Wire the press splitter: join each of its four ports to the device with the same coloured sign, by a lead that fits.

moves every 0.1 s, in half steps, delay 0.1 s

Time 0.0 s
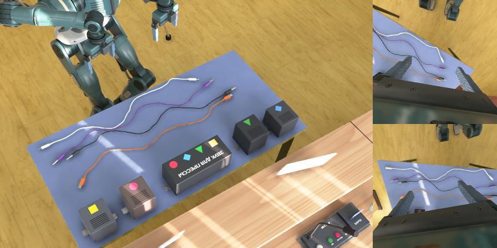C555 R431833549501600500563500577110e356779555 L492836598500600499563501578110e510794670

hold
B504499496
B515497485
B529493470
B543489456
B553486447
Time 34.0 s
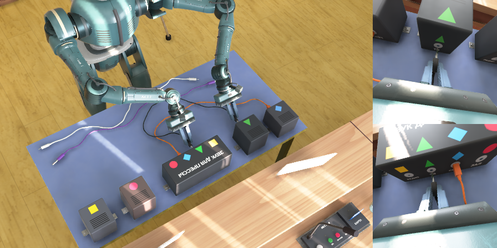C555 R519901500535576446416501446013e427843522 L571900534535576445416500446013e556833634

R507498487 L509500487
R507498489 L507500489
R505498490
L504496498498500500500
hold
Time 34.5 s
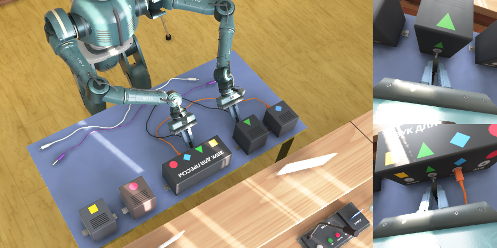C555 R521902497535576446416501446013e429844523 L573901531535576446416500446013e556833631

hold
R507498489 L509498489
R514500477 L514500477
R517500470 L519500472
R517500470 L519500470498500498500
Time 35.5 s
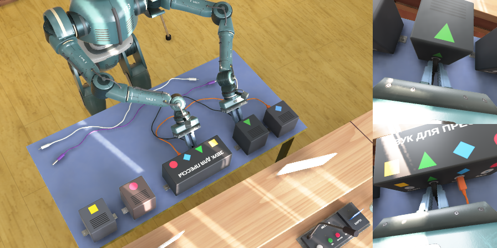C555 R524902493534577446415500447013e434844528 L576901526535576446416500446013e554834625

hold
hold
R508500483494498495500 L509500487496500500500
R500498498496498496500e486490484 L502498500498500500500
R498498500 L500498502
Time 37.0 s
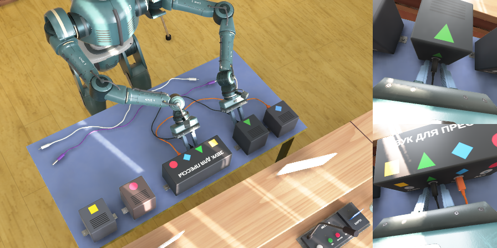C555 R524901493535576446415501447028e431843525 L576901527535576445416500446028e555834627

R466464515500504500528 L487474525500494500528
R436454515500518500500 L480466540500478500500e507478529
R406456512500532500500 L475470552500462500500
R387464506500538500500 L474474558500456500500
R377474501500538500500 L474480560500458500500
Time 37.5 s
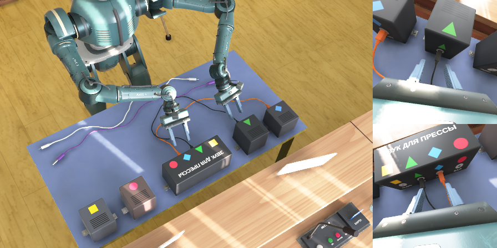C555 R508892496527576441409501460056e423838518 L571894536544576452427499431051e556830632

R374482497502534500500e425484464 L474488560500462498500
R372486495502532502500 L474492560502464498500
R372492493502530502500 L474496560502466500500
R372498493500528502500 L474498560500468502500
R370500491500528502500 L474500558500470500500
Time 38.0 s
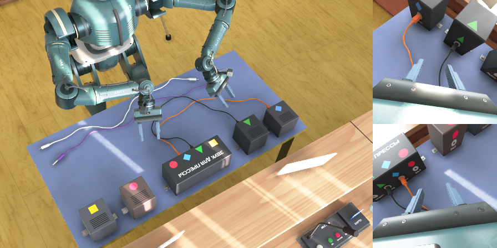C555 R476887495509576436401501487056e403835509 L564892551557576470454500411056e556830636

R370502491502528502500 L474502558502470500500
R372506489502526500500 L474504558502470500500
R372508489502526500500 L474506558500470500500
R372510489500528502500e405498506 L474506558500470500500
R372512489500528502500e404492512 L474506556502468500500
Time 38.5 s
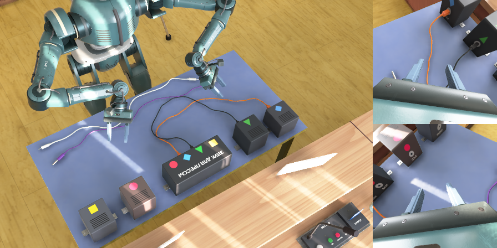C555 R443888493494577436401501510056e378835506 L557892567563576486479499402056e557832638

R375514487500528502500 L474510556502468500500e500502496
R375516487502528500500 L474512556500468500500
R374520489502530500500 L474512556500466500500
R376524489500532502500 L474514556500464500500
R378528489500534502500 L474518556500460500500
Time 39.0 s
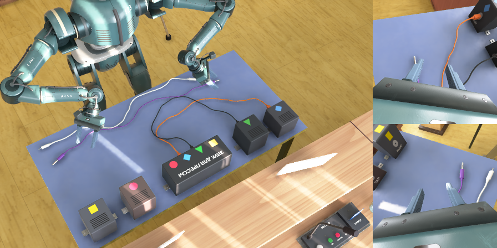C555 R410892490478577440406501535056e352834512 L551895581564576505509500400056e556834638

R386532492500536500500 L474520554502456500500e499508488
R414530495500530500500 L480516540502462500500e500498484
R446524496502522502500 L489512525500474500500e499488486
R476512498500512502500 L495508512500486502500
R492504501500506500500
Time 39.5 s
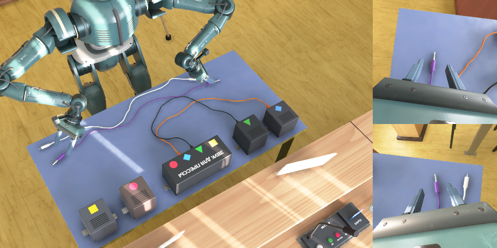C555 R387899488462576448419500558056e337834521 L546899592559577525539500408056e556834635

hold
hold
R495514491500500500472 L506516503500498498472
R490530485500502500500 L512532505
R489544487 L510544505500498500500
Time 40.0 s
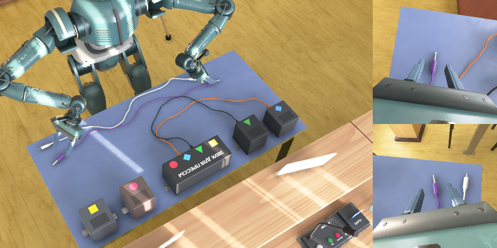C555 R387901487462577448419500559051e337835521 L546901592559576526540500408047e556835635

R496546496500502500500 L504546502
R498538500 L502538500
R500526500 L500526500
R500512500 L500512500
hold
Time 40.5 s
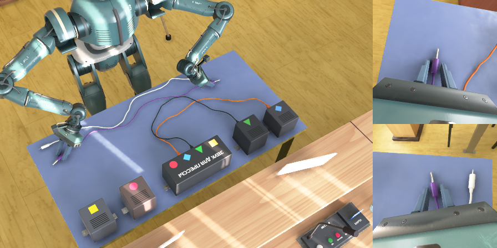C555 R386910486461576448420500560028e339838520 L547910593559576526541500409028e555839634

hold
R500506500502500500472 L498506500502500500472
hold
hold
hold
hold
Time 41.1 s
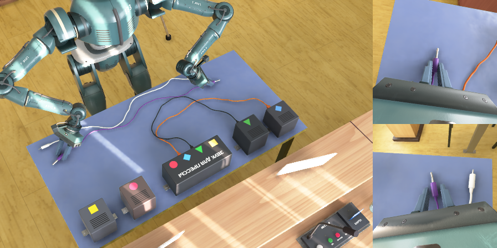C555 R386910486461576448420500561028e339838520 L547910592560576526541499409013e555840633

hold
hold
hold
R500496502502498502500 L496494498500504502500
R506476499502492502500 L489476487500510502500
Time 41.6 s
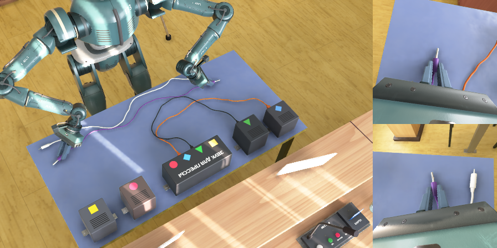C555 R386910486462576448420501560013e339838520 L547910592560576526541500409013e555839633

R523456494502480500500 L478456461500522502500
R541448490500468500500 L459446433500538500500e495468449
R558454486500460500500 L443452410500548500500e484458418
R566462481500458500500 L435462395500550500500e474464405
R572472481500460500500 L431472388500546500500e464480404
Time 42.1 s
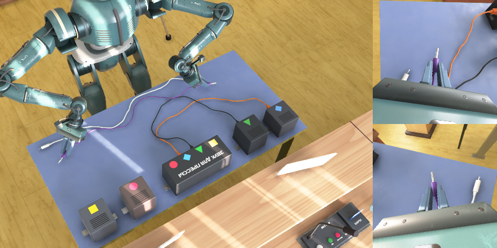C555 R394901484472577442409500542013e338835520 L539900580564576511517500401013e554834624

R574482482500462500500 L429482386500542500500e461486409
R575488480500464498500 L427488386500540500500
R573494479500466498500 L428492384500540502500
R573496479498468500500 L428496384498538502500
R575500480498468500500e538496480 L432500382498538500500
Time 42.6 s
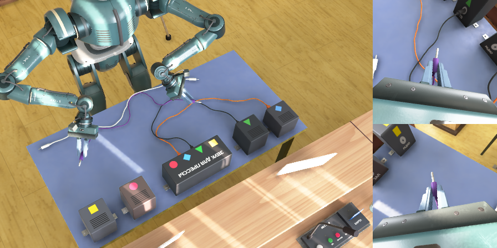C555 R413896479494577436400500510013e344834516 L521895550563576487478501402013e543830600

R577502478500468500500 L432504382498538500500
R575504476500468498500 L432504380500540502500
R575508474500466498500 L434508381500540502500
R577512472500464500500 L438512379498542502500
R578514468500462500500 L444514378498544500500
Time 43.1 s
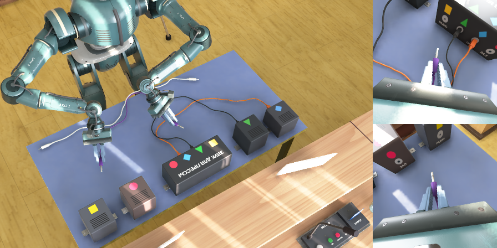C555 R434897472515576437403500477013e356834511 L501896516553577464443501418013e524832581

R578514464500460500500 L451516374498548500500
R568514465500462498500 L461516391500546502500
R549512471500470498500 L476514423500536502500
R528508483500482500500 L493508455498522500500
R511502493500492500500 L500504482498510500500
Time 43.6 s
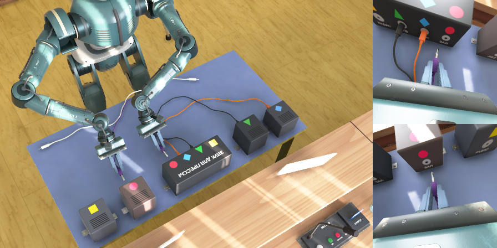C555 R451900464533576444413501450013e363835509 L491900491538577448419500442013e514835576

hold
hold
hold
hold
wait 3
R507504489 L507506487
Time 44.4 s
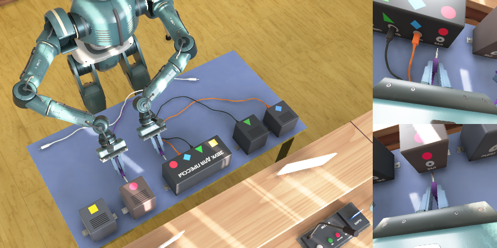C555 R452900463535576446415501447013e364835508 L491900488535576446416500445013e514835576

R516504478500498500500 L515508471
R519504474 L517506470500502502500
R514500479 L512500477
R510498483 L512500483
R510500485498500500500 L510500485
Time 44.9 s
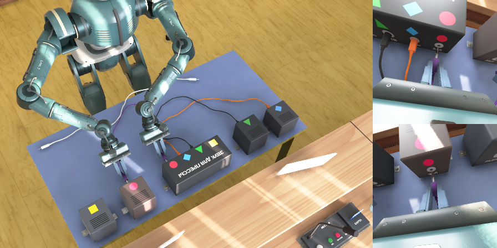C555 R455901458535577446416501446013e368836508 L494901483534577446416499446013e511837575

R507500487 L507500487
R507500489 L507500489
L507500493
hold
hold
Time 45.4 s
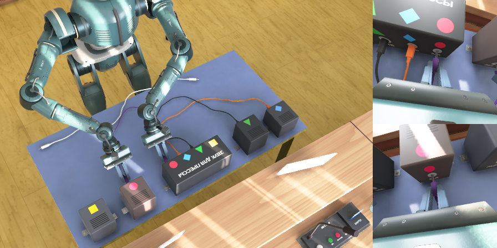C555 R457901455535576446416501446013e370836507 L496901480534576445416499446013e510838574

hold
R507500489 L509502489
R514500477 L514502477
R517502472 L519502472500498498500
R517502470498500500500 L519502472498498498500
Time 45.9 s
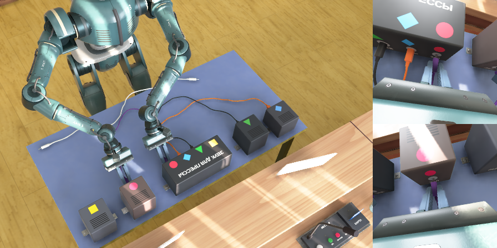C555 R459901453535576446416501446013e372836507 L498901477534577446416499446013e508839573

R520502466496500498500 L521504468
R520502466 L524504466496500498500
R517502468494500497500 L521502470
R517502468 L521502470
hold
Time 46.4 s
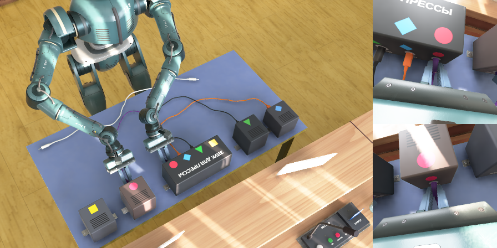C555 R460901451534577446416500447013e376837507 L499901475536577447417500445013e502841572

hold
R506500484494500495500e496496500 L509502487496502500500
R498500498496500498500e486492501 L502500500498502502500
R496500502498500498500e486492501 L500500504
Re498502500
hold
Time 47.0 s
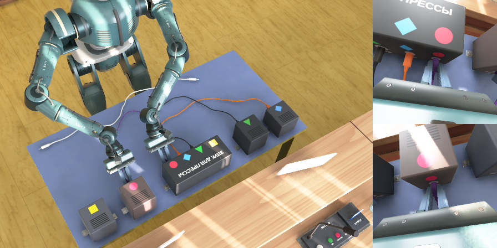C555 R460901451535577446416500446013e375835506 L499901475534577446416499446013e506839573

hold
R498500500500500500515 L500500500500498500515
L500500502
L498500502500500500500
hold
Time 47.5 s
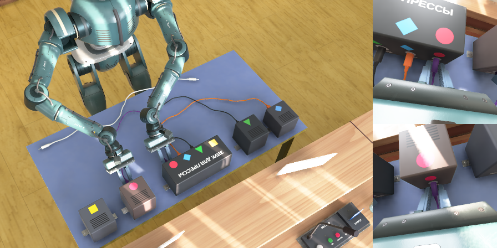C555 R460901451535576446416501446028e374836507 L499901476535577446416499445028e506839573

R498498502 L500498502
R489486511500502500500 L496480518500498500500
R476474522500506500528 L494462538500496500528
R456468532500524500500 L499452566500484500500
R438470538500542500500 L509456591500474500500e556454522
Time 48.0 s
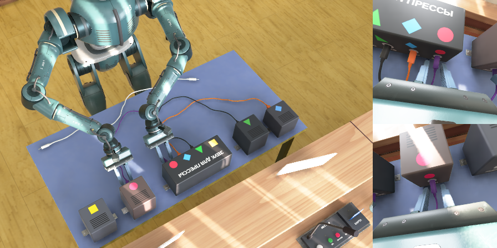C555 R457899453534576445415501448033e371834507 L498897479535577446417499445032e510836574

R423474544500550500500 L517464610500468500500e561460530
R412480549500548500500e457490510 L522472621502468500500e561468536
R406488551500546500500 L525480627502470500500
R404490548500544500500 L529484628502472498500
R402498548500542502500 L531494628502472498500
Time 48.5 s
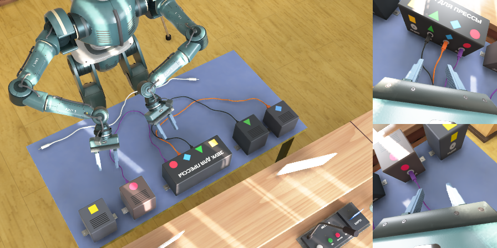C555 R435892466508576436401501489056e357832510 L502888511548577457435499424056e529826585

R405500546500540502500 L533498628502472500500
R404504548502540500500 L533502628502474500500
R402504548502540500500 L535506628502474500500
R402506548502540500500 L535510628502474500500
R403508546500538502500 L535512628502474500500e539488554
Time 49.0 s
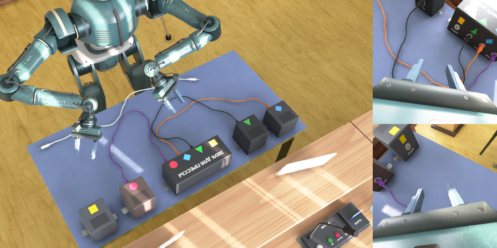C555 R412892477487576437402501521056e347833515 L510888541556577468452499412056e540826596

R405510546500540502500 L535514628502474498500e531482549
R405514546500542500500 L533516628502472498500e527478547
R404516548502544500500 L533524628502470500500e527490551
R404516548502546500500 L535528626502470500500e526504557
R411518545502548502500 L532532620502468500500
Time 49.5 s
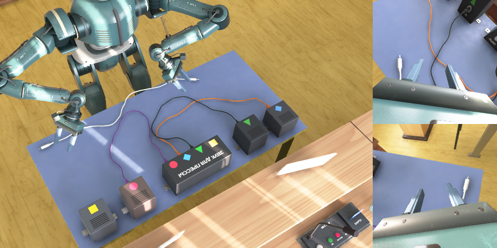C555 R387895490465576446416501554056e334833523 L518892574562577483473499404056e549823610

R421520540500548502500 L527538607502466500500
R443518530500540500500 L520532577502472500500
R464512518500530500500 L513524546502482498500
R483506508 L506512521500490498500
L501506506500496500500
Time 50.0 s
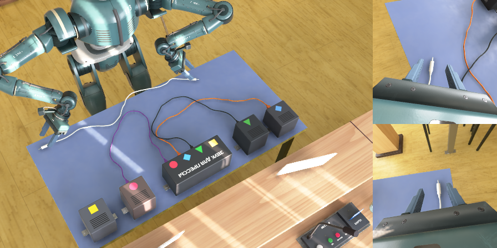C555 R369899499447576463443500582056e328833528 L525900597564576499498500400056e554830623

hold
L500500500
hold
R502500498500502500500
R498510498500504500472 L500508500500500500472
R490526497500508500500 L504522500
